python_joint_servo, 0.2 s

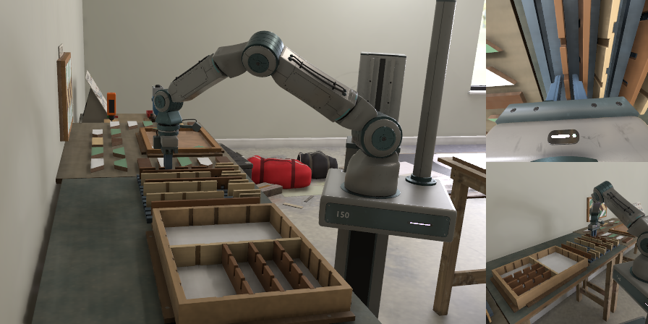R joints 72 53 -33 78 31 57 -49, 41 -613 30, 0 0 -100, 89 46 0, 21. Torso joints 487. Base. Camera 1538 -55 502, -94 -20 -26, -22 97 5
arm.servo_j([1.259, 0.932, -0.583, 1.367, 0.548, 1.002, -0.860])
arm.gripper.move(0.021)
torso.move(0.487)
base.move(0.000, 0.000, 0.000)

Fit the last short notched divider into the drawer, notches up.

arm.servo_j([1.261, 0.930, -0.581, 1.370, 0.550, 0.997, -0.863])
